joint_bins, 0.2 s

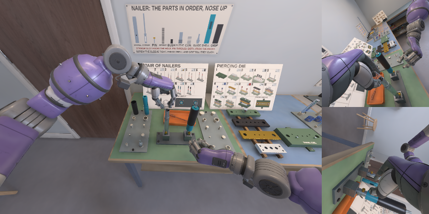R joints 86 70 -99 126 -108 -8 87, 434 -89 886, 86 37 -34, -40 92 0, 12, tips 15 28 124, 15 66 125, 6 43 74, -10 40 66. L joints 92 44 -52 111 87 -68 -7, 492 48 1024, 4 -17 -98, -39 90 -17, 15, tips 15 -30 124, 24 -60 125, 7 -60 126, -10 -43 56. Torso joints 409. Base. Head 10 42. Camera 176 14 1296, 73 13 -67, 17 -99 0

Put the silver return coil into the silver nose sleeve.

129 128 127 128 127 128 129 32 128 128 128 128 128 128 128 128 128 128 128 128 111 137 137 131 137 148 115 0 128 128 128 128 128 128 128 128 128 128 128 128 128 128 128 128 128 128
